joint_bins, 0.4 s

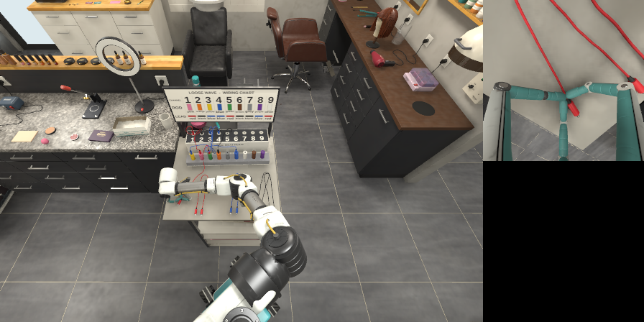R joints 53 21 -72 75 56 -84 -95, 619 -100 859, 0 0 -100, -83 55 0, 0, tips 0 -1 167, 9 6 167, -7 4 166. Torso joints 534. Base. Head -42 57. Camera 28 -52 2045, 40 -35 -85, -66 -75 0

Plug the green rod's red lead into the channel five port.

134 147 128 165 115 113 139 0 128 129 127 126 127 127 130 127 127 128 128 128 128 128 128
